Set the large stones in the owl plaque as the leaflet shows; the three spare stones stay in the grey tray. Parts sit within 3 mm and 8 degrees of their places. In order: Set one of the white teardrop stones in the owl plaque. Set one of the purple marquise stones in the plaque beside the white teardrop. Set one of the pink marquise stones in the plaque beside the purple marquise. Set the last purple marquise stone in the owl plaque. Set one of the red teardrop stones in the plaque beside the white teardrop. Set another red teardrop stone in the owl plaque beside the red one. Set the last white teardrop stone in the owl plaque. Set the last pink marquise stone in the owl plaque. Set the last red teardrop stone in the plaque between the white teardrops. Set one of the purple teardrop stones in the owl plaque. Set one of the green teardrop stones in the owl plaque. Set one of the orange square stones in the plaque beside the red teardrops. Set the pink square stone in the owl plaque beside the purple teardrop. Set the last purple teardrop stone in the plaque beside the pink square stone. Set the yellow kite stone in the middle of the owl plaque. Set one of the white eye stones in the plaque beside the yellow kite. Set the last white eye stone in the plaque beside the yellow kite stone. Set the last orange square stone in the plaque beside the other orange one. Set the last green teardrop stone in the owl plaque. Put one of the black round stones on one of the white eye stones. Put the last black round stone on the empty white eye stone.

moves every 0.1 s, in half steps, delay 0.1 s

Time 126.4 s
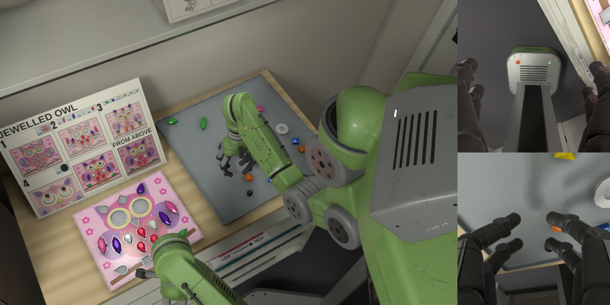C556 R525789425504598483596501528029t518477647i518523647m482523647r482477647e564735369 L483769324500600500511500599126t518574647i518426647m482426647r482574647e542724278

R541516470497490497500
R521514481499494498500
R508510491
hold
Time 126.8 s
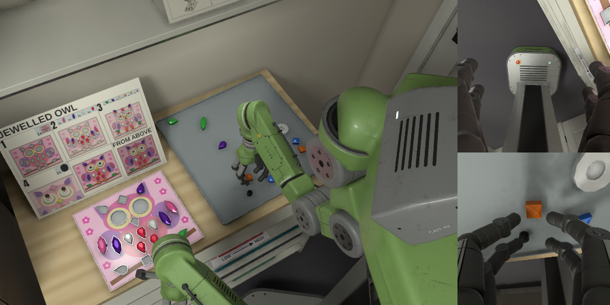C556 R533792420506598482594500535029t518477647i518523647m482523647r482477647e566735364 L483769324500600500511500599126t518574647i518426647m482426647r482574647e542724278

hold
R501500497
hold
hold
hold
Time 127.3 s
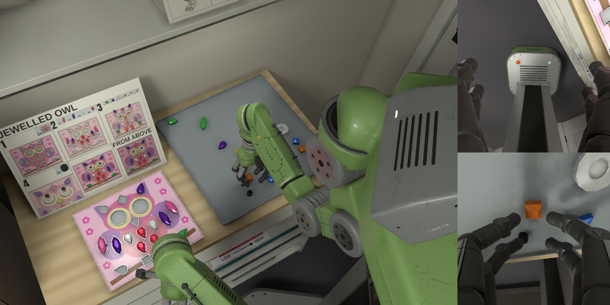C556 R533793420507598482594500535029t518477647i518523647m482523647r482477647e566735364 L483769324500600500511500599126t518574647i518426647m482426647r482574647e542724278

R502510499
R502520499
R502522499
R500516500500500500500
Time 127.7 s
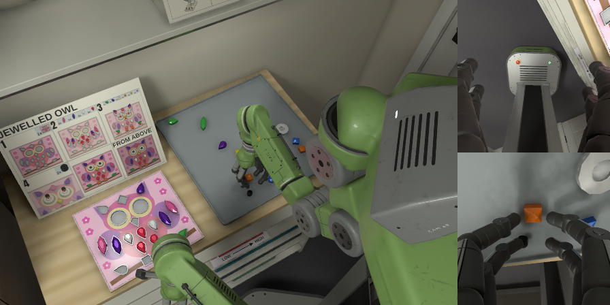C556 R533796420507598482594500535029t518477647i518523647m482523647r482477647e566737365 L483769324500600500511500599126t518574647i518426647m482426647r482574647e542724278

hold
hold
hold
Rt500505500i500495500m500494500r500506500
hold
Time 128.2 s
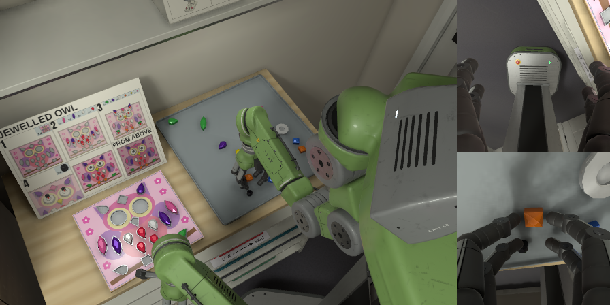C556 R533797420507598481594500535028t518478647i518522647m482522647r482478647e566737365 L483769324500600500511500599126t518574647i518426647m482426647r482574647e542724278

Rt500505500i500495500m500494500
Rt500505500i500495500m500495500r500505500
Rt500503499i500496499m500496499r500504499
Ri500496498m500496498r500505498
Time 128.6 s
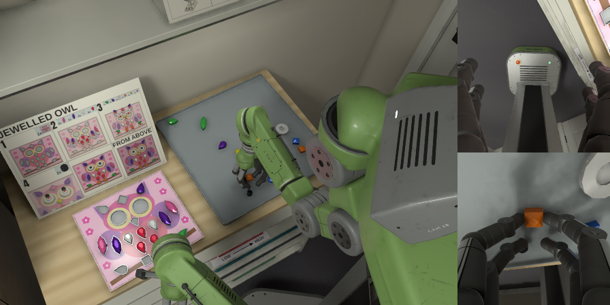C556 R533797420507598482594500535018t518484647i518518647m482515647r482485647e566737365 L483769324500600500511500599126t518574647i518426647m482426647r482574647e542724278

R502494499t500504498i500494498m500495498r500505498
R502480499
R497470503i500495499
R488466508
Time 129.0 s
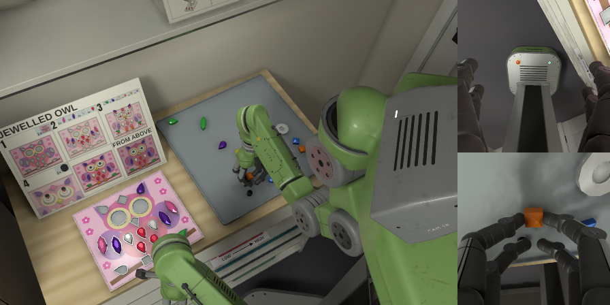C556 R532794421507598482594500535017t518484646i518517646m482511645r482489645e566736365 L483769324500600500511500599126t518574647i518426647m482426647r482574647e542724278

R471470515500498500500
R446478521500496500500
R422486512500494500500
R402494489498492501500
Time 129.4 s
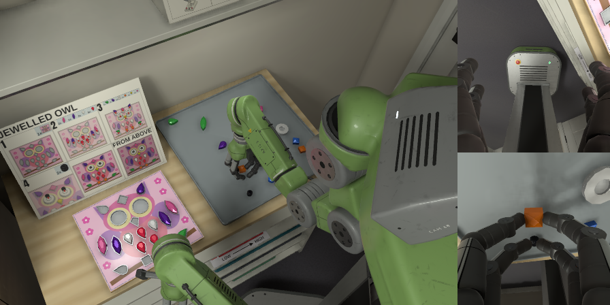C556 R521789424508598482593500538017t518484646i518517647m482510645r482490645e561734373 L483769324500600500511500599126t518574647i518426647m482426647r482574647e542724278

R399498458500492500500
R405498431501492502500
R416498413501492502500
R424498404499492503500
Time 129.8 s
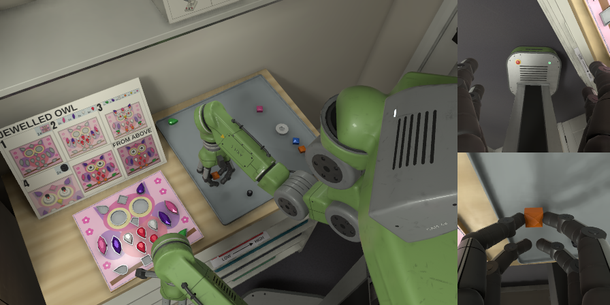C556 R501789412510598482590499544017t518484646i518517647m482510645r482490645e555735375 L483769324500600500511500599126t518574647i518426647m482426647r482574647e542724278

R430498398499492503500
R435498394499492503500
R441500393499494503500
R441498393499494503500
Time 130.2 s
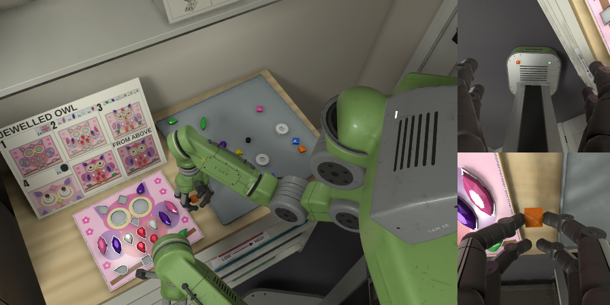C556 R487789391511598483587499549017t518484646i518517647m482510645r482490645e551738372 L483769324500600500511500599126t518574647i518426647m482426647r482574647e542724278

R444498390499492503500
R446498389499492503500
R451498398499492503500
R460498412498494501500
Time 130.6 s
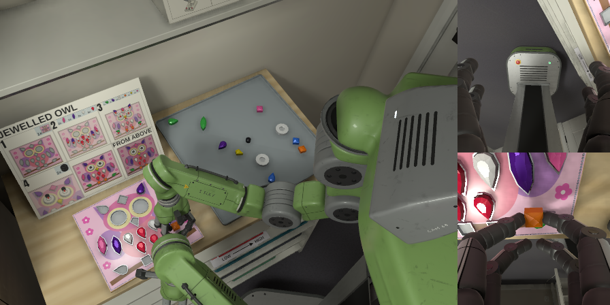C556 R475789368511598484584499554017t518484646i518517647m482510645r482490645e544739369 L483769324500600500511500599126t518574647i518426647m482426647r482574647e542724278

R471502434498496501500
R482506455
R490508476
R497508490499500503500
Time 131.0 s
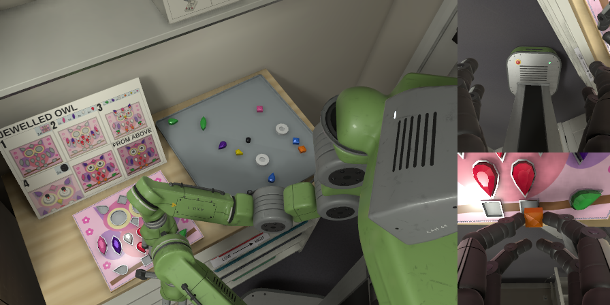C556 R470790358512598484583499555017t518484646i518517647m482510645r482490645e539739367 L483769324500600500511500599126t518574647i518426647m482426647r482574647e542724278

R501506497
R502504499
hold
hold
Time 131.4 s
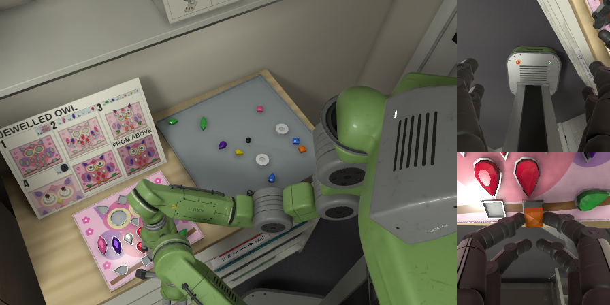C556 R470791358511598484583500555017t518484646i518517647m482510645r482490645e540740367 L483769324500600500511500599126t518574647i518426647m482426647r482574647e542724278

hold
R502508499
R502518499500502500500
R502518499
R500514500
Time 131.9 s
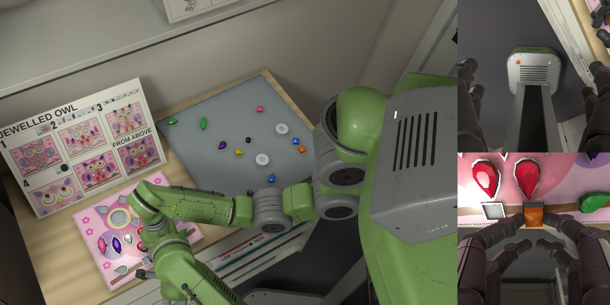C556 R470794358511598483584500555017t518484646i518517647m482510645r482490645e540741367 L483769324500600500511500599126t518574647i518426647m482426647r482574647e542724278

hold
hold
hold
hold
